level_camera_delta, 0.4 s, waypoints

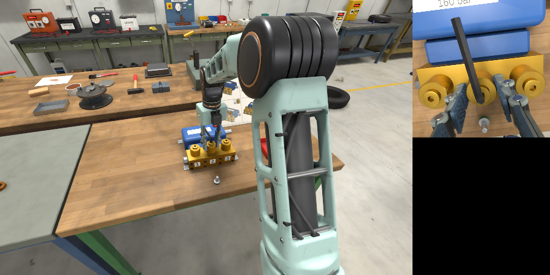R 19 504 545, 0 100 0, 92 0 39, 40. Base. Camera 1486, 0 65 76, 100 0 0

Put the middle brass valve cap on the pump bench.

R500500500500480500490 B500500501
